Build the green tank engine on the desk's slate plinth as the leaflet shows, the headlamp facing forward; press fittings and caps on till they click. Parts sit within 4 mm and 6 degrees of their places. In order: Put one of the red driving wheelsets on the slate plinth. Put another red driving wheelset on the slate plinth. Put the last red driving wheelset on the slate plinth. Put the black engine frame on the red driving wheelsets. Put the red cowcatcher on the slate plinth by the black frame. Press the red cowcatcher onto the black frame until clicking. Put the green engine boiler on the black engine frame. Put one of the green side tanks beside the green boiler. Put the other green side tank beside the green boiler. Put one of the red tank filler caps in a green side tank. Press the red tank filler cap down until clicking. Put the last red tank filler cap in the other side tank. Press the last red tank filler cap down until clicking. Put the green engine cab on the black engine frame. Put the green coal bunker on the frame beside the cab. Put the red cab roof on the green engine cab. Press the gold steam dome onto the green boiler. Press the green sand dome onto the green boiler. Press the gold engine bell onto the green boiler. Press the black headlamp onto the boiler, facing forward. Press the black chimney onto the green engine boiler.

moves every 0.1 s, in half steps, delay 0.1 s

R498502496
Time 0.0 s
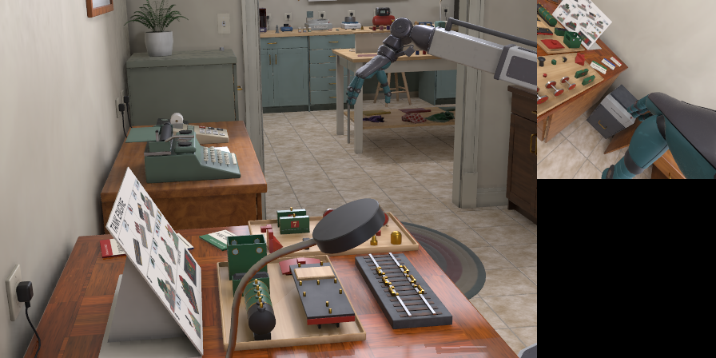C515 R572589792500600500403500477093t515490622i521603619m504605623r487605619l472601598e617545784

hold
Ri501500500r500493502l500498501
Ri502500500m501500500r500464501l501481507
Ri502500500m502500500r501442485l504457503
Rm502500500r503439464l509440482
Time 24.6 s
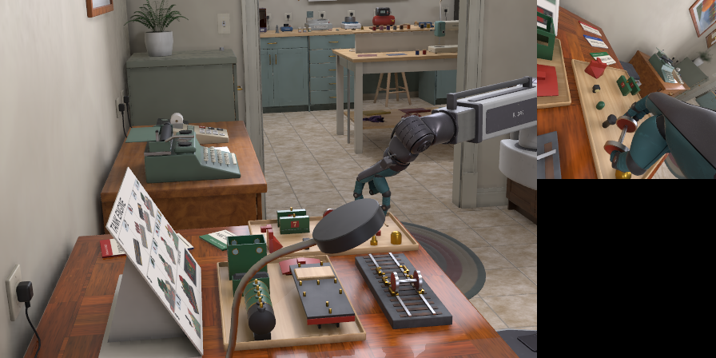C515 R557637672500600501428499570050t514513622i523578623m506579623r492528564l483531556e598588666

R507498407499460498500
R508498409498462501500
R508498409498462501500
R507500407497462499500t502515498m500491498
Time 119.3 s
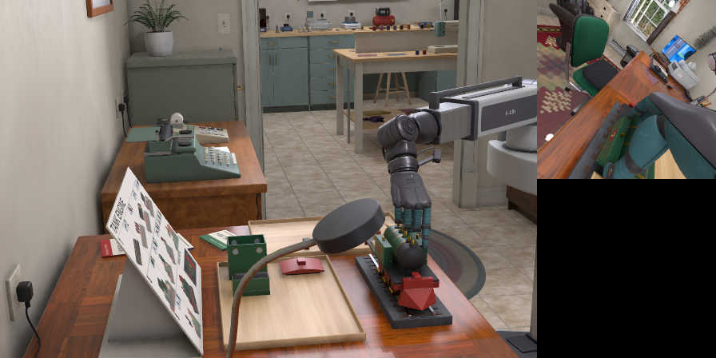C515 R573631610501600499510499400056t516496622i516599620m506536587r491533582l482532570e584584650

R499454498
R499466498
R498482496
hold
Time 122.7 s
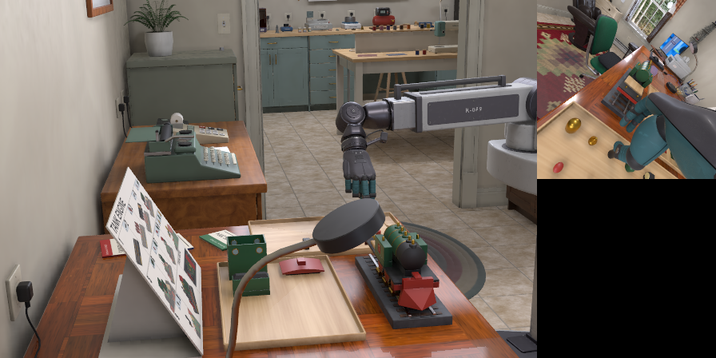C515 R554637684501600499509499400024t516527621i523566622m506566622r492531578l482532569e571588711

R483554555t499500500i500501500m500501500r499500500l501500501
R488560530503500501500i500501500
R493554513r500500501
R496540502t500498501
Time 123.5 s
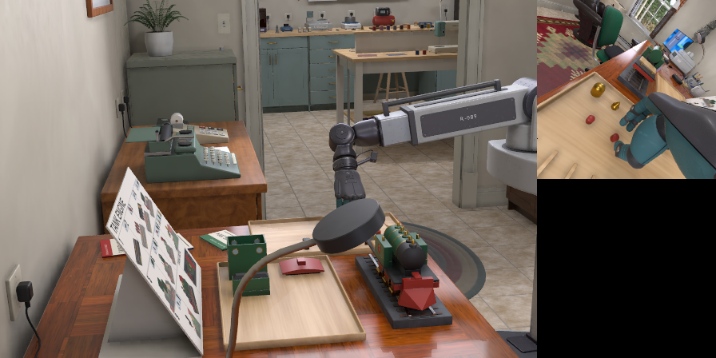C515 R550653697500600500510500401025t515527622i524568623m506567622r491531579l482532570e567600722

R499512498
R499522498
R499528498
R497528499
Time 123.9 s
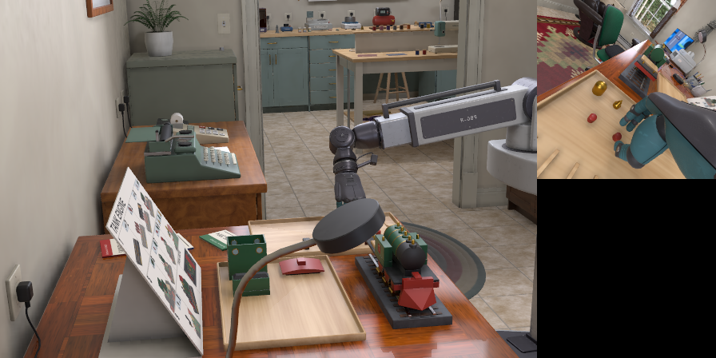C515 R550656697500600500510500401025t515527622i524568623m506567622r491531579l482532570e567602722

R497524499
R499516498
R498510496
hold
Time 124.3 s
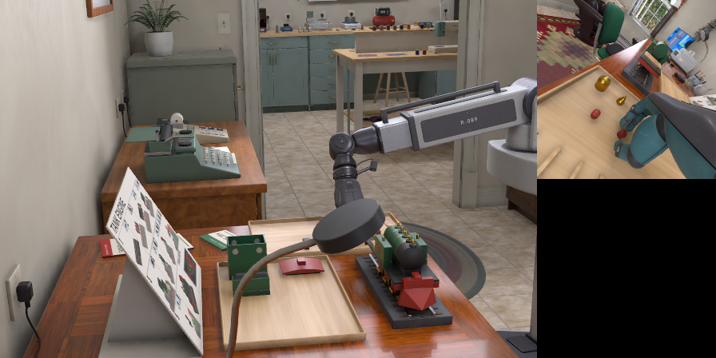C515 R550660698500600500510500401025t515527622i524568623m506567622r491531579l482532570e567605722

hold
R499502498
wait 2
Rt500504500i500497500m500497500
Rt500505500i500496500m500496500
Rt500505500i500496500m500496500
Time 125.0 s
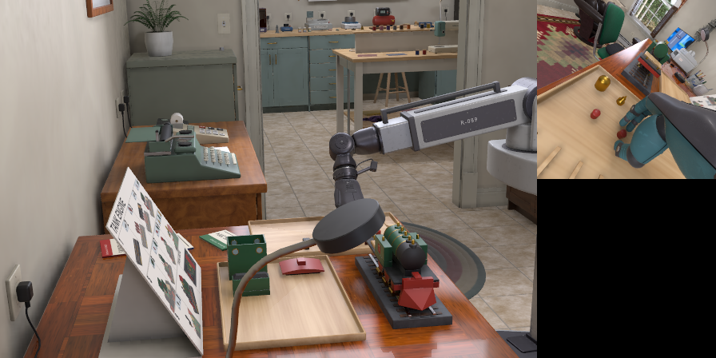C515 R550660697500600500510500401022t515529622i524566623m506566623r491531579l482532570e567605722

Rt500505500i500496500m500496500
Rt500504500i500496499m500496500
Rt500504500i500496499m500496500
Rt500504500i500497499m500496500
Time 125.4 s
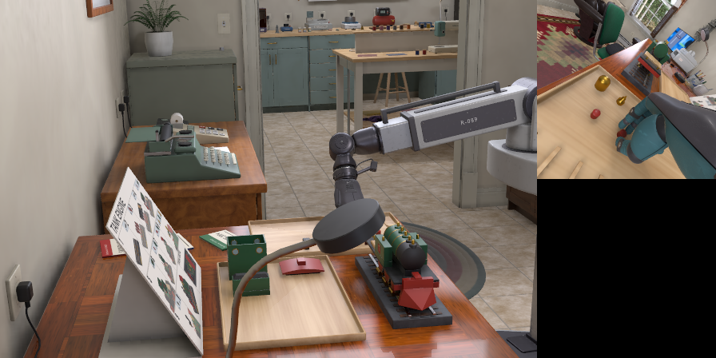C515 R550660697500600500510500401011t515535622i524561622m506561623r491531579l482532570e567605722

Ri500499500
Rt500501500i500503501m500501500
Rt501505498i500502501m500498499r500500498l500500499
Rt501510496i499499500m499495498r500499496l501500497
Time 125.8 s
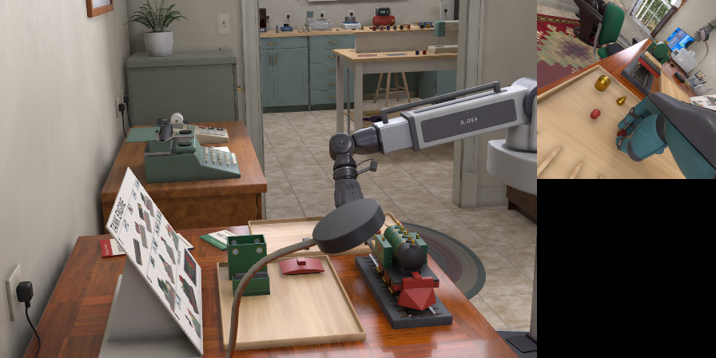C515 R550660697500600500510500401010t515536623i524562623m506560623r491531579l482532570e567605722

Rt501507497i499498499m500496498l502499496
R499496498t500504499m500495499r500499496l502499496
R499482498t500505498i500497499m500495498r500499496l501499496
R499474498t499507498i500496499r500499496l501499496
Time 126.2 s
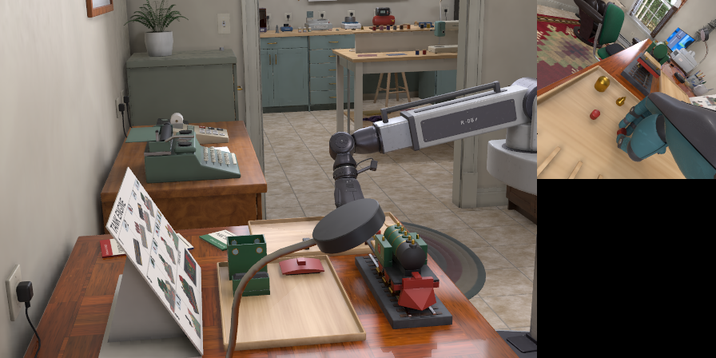C515 R550659697500600500510500401007t516539621i523562622m506559623r492530575l483531566e567605722

R499472498r500499496l501500496
R499480498m500495498r500499496l501500496
R498492496t500508497r500499496
Rr500499496l500500497
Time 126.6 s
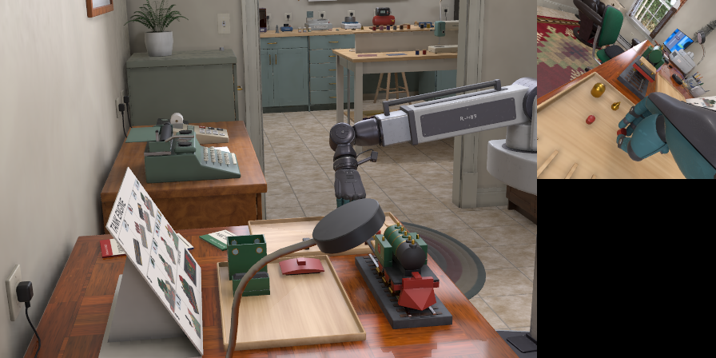C515 R550653698500600500510500400006t515538622i524562622m506558622r492529570l484530561e567600722

Rr500499496
hold
R498492496r500500497l500501499
R499474494
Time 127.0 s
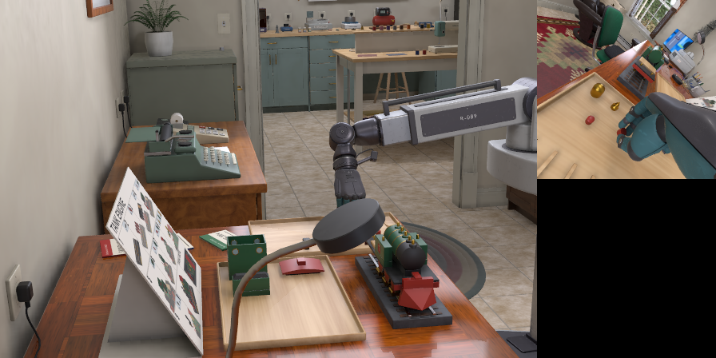C515 R550653697500600500510500401006t515539622i524562622m507558623r492528567l483530558e567600722

R500458478500502500500
R501450453500504500500r500501497l501500500
R502452428499506498500
R503460411499508498500
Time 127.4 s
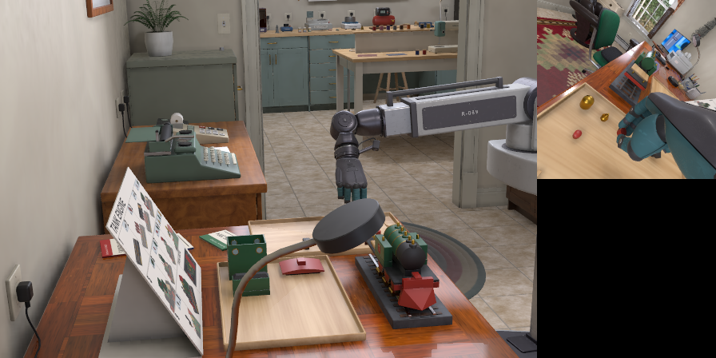C515 R551643691500600500508500400006t515539622i524562622m507558623r492529565l483531557e568593718

R503466403498510501500t500509496i499496499m499494497
R504470400498510501500t500511496i499495499m499493497
R504470400497508499500
R504470400497508499500
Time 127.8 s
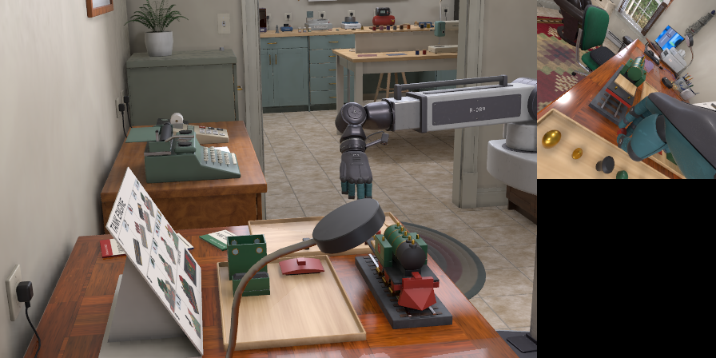C515 R551635673500600500502500400005t515539621i524562622m506557622r492529564l483531556e570586702

R504468400496508500500i499493499
R504468400496510502500
R504470400498510501500
R504470400497508499500
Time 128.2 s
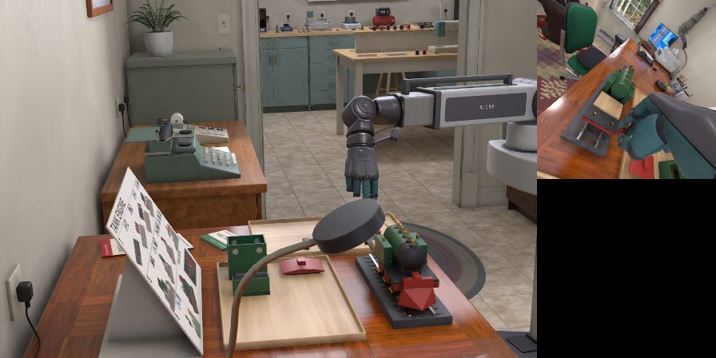C515 R552628652500600499496499400004t515540621i524562623m506556622r492529564l483531556e572580685

R504470400497508499500
R504470400496510502500
R504478400496510502500
R502486401498508501500
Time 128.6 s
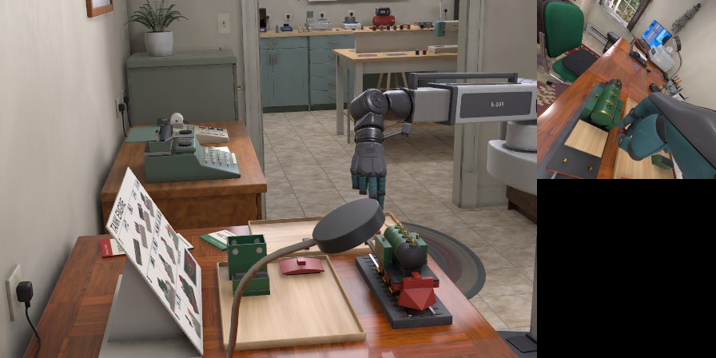C515 R554620628499600498489498401004t515539622i524561623m506556622r492529564l483531556e573575668

R502504414498508501500
R502526436497506499500
R500538460
R496542479498502501500
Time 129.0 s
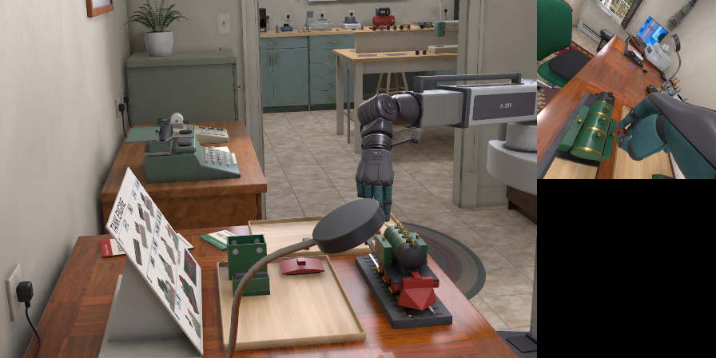C515 R555621612500600497484497401004t515539622i524561623m506556622r492529564l483531556e574575653

R498532492
R498516496
R499508498
hold
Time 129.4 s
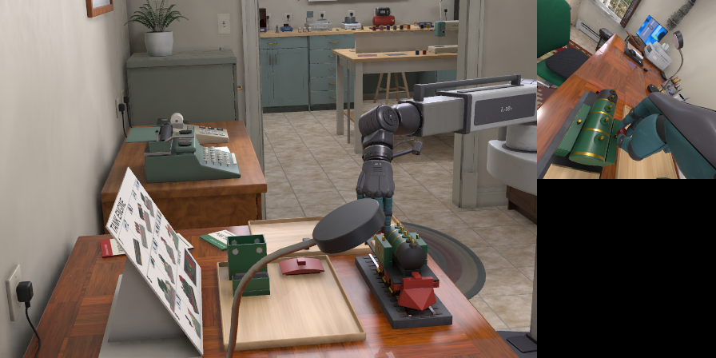C515 R554626610499600496483496401004t515539622i524561623m506556622r492529564l483531556e575580651

hold
R497506499
R497510499
R497512499
R498512496
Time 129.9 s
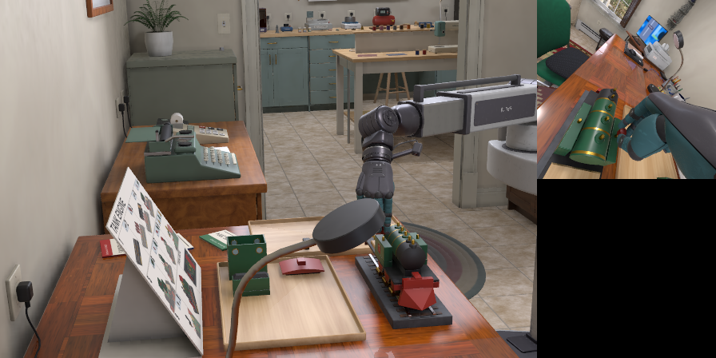C515 R554626610499600496483496401004t515539622i524561623m506556622r492529564l483531556e575580651

R498512496
R498512496
R499510498
R499510498
